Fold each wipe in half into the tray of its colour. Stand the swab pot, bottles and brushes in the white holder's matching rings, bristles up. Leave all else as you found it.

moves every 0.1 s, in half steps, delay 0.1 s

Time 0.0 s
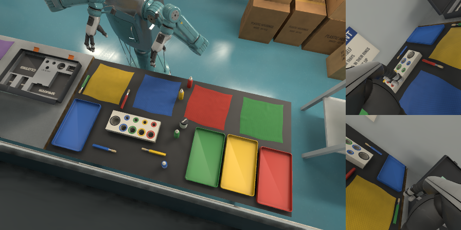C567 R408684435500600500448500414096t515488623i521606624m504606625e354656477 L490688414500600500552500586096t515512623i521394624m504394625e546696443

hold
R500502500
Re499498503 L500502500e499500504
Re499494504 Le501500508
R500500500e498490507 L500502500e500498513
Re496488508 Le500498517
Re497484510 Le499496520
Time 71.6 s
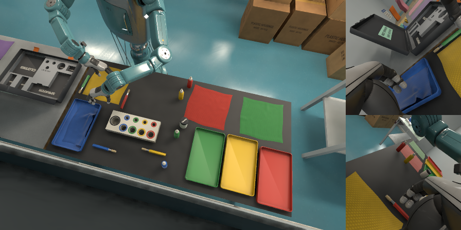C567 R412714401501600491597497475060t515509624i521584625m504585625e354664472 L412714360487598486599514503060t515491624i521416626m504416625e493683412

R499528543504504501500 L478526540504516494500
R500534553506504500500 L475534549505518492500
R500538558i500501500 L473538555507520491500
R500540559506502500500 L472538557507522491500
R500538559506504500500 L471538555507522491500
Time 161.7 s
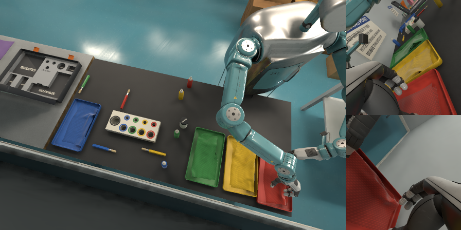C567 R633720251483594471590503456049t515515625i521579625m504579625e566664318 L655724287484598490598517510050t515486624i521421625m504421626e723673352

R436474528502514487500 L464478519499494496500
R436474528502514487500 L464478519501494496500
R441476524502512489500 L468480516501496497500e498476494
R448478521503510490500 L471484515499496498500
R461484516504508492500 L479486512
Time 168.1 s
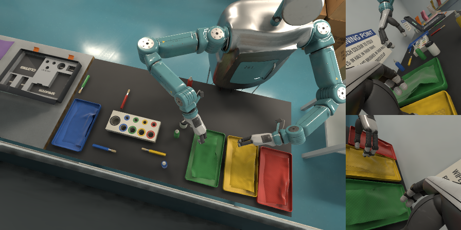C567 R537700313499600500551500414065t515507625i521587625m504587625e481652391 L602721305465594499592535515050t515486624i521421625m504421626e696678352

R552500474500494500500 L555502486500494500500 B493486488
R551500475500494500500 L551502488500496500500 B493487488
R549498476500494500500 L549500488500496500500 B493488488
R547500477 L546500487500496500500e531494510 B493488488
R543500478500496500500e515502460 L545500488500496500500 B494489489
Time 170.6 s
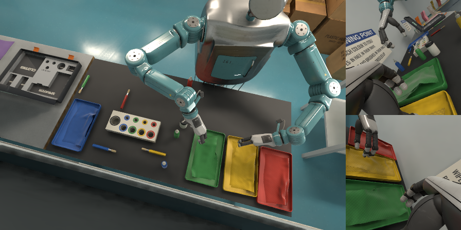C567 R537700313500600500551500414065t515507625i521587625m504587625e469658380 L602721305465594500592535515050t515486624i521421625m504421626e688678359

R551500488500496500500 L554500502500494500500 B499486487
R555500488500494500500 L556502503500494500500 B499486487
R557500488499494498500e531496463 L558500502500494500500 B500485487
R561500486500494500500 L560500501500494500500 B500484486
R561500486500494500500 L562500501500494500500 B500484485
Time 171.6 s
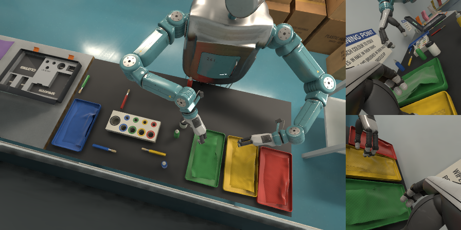C567 R537700313500600501551501414065t515507625i521587625m504587625e464659374 L602721305465594500592535516050t515486624i521421625m504421626e682676364

R557500488498494501500 L558500502 B500485486
R555500486500494500500 L556502501500496500500 B500486487
R552498490500494500500 L554500502500494500500 B500487488
R548498491 L551500500499494498500 B500487488
R543500491500496500500 L546500502500496500500 B500488489
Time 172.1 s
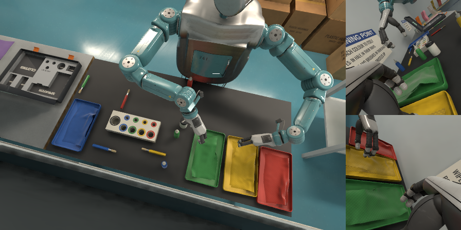C567 R537700313500600500551500414065t515507625i521587625m504587625e464659373 L602721305464593500592535515050t515486624i521421625m504421626e677673366

R540502492499496498500e530494483 L541500502500496500500 B500489490
R538500493499496498500 L536500500 B500491492
R531500493500496500500 L532500499500498500500 B500492493
R526500495 L526500501502496499500 B500493494
R519500495500498500500 L520500501 B500495495
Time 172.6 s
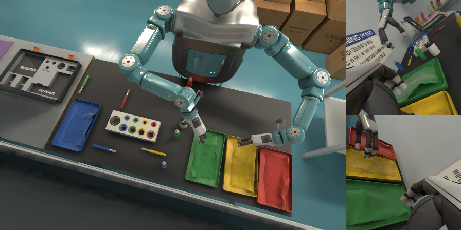C567 R537700313500600501551500414065t515507625i521587625m504587625e463658373 L602721305465594500592535515050t515486624i521421625m504421626e673671367

R514500497 L515500501 B500497496
R510500498 B500498498
hold
L500500500
hold
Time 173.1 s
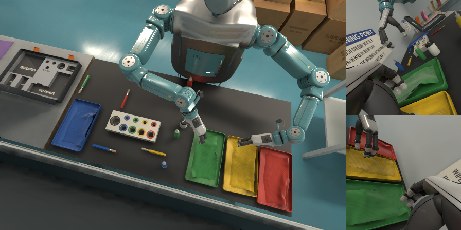C567 R537700313500600500551500414065t515507625i521587625m504587625e464658373 L602721305465594500593535515050t515486624i521421625m504421626e672670368

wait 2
Lt500499500i500501500m500501500
L494502500501502502500
L485504499499504504500t500494500i500503500m500502500
L474506499499508509500t500498500m500503500
L467508497500512511500t500497500m500502500
L458512496500514513500t500491499i500507499m500504499
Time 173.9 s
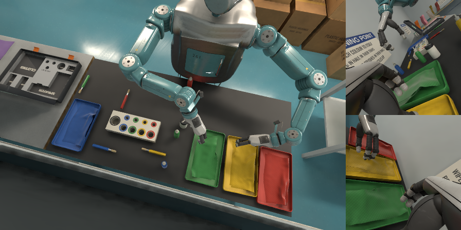C567 R537700313500600500551500414065t515507625i521587625m504587625e463658373 L598722305461592502592539511044t515482624i521423626m504424626e670672366

L452514496501516515500t500499500i500502500m500501500
L448514498500516517500t500493499i500506499m500504499
L447514496500516517500t500503500i500498500m500500501
L447514496499516515500m500499500
L449516495499516515500t500504501m500499500
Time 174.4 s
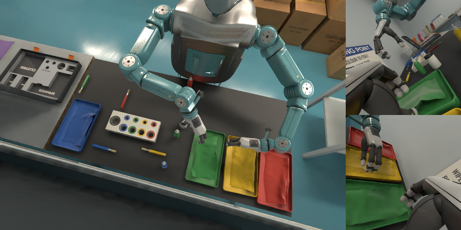C567 R537700313500600500551500414065t515507625i521587625m504587625e463658373 L585725304449586509586551498035t515478624i521428625m504426625e659681360

L451520499498514513500
L453526500500512511500
L460530502501508508500e456516484
L467530503500506506500
L474528503
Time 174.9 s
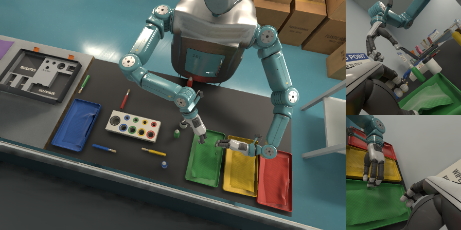C567 R537700313500600500551500414065t515507625i521587625m504587625e464658373 L573732304442580514579560489040t515481624i521426625m504426625e645688354

L476526504499502503500
L480522503
L484518504
L490514502
L494510502
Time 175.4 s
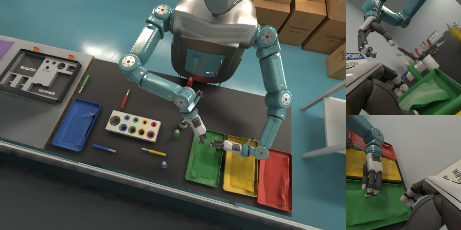C567 R537700313500600500551500414065t515507625i521587625m504587625e463658373 L567737305440579515578561488040t515481624i521426625m504426625e639691353

L496504501
L498502501500502500500
hold
L500500500500500500500
hold
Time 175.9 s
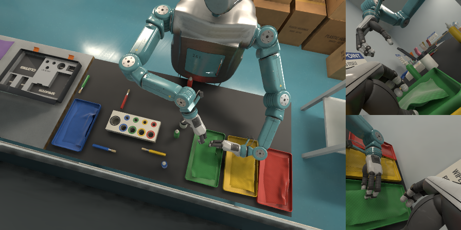C567 R537700313500600500551500414065t515507625i521587625m504587625e463658373 L567738305440579515578561487039t515480624i521426625m504426625e637692352

Lt499501500
L496502499
L489504500t499502500
L481504501
L476502504
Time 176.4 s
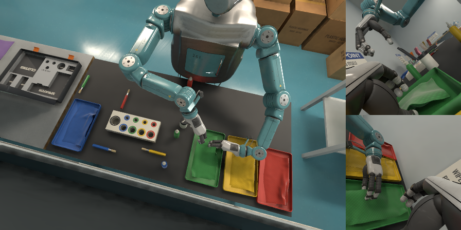C567 R537700313500600500551500414065t515507625i521587625m504587625e463658373 L565738305440579515578561487039t515479624i521426625m504426625e637692352

L479502506t500496500i500504500m500505500
L491504503
Li500504500m500505500
L502502499t500497500i500504500m500505500
L502502499t500497500i500504500m500505500
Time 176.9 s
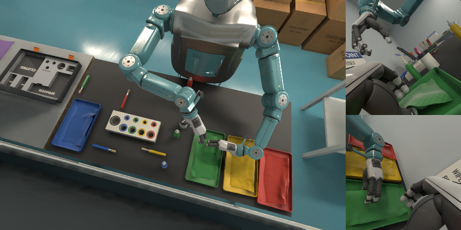C567 R537700313500600500551500414065t515507625i521587625m504587625e463658373 L562739306440579515578561487030t515476624i521430625m504431625e636692352

L502502499t500497500i500504500m500505500
L502502499t500496500i500504500m500505500
L503500501t500496500i500504500m500505500
L503500501t500496500i500504500m500505500
L504502499t500496500i500504500m500505500
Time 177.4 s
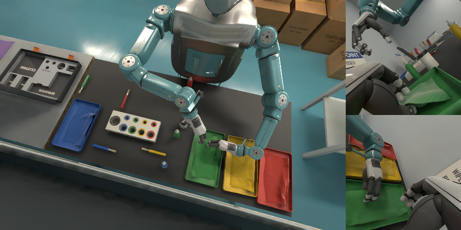C567 R537700313500600500551500414065t515507625i521587625m504587625e463658373 L563739306440579515578561487017t516470624i521437625m504440625e636693353

Lt500496500i500504500m500505500
L502502499t500496500i500504500m500505500
Lt500496500i500504500m500505500
L504502501t499496500i500504500m500505500
Lt499496500i500504500m500505500
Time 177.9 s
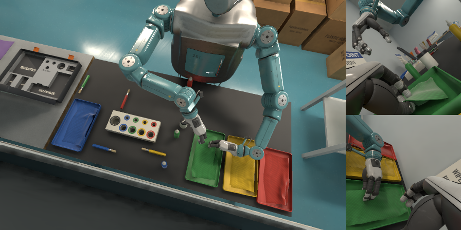C567 R537700313500600500551500414065t515507625i521587625m504587625e463658373 L564740306440579515578561487005t516465624i521442625m504447625e636693353

Lt500496500i500505500m500505500
Lt500495500i500505500m500505500
Lt500495500i500505500
Lt500493500i500506499
Lt500495499i500507498
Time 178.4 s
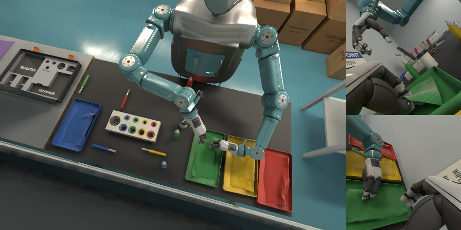C567 R537700313500600500551500414065t515507625i521587625m504587625e463658373 L564740306440579515578561487000t515463626i521447626m504451627e636693353

Lt501490497m501505498
Lt502483494i499510496m501507496
Lt502479492i498512495m501508495
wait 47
L497496499
L496490499
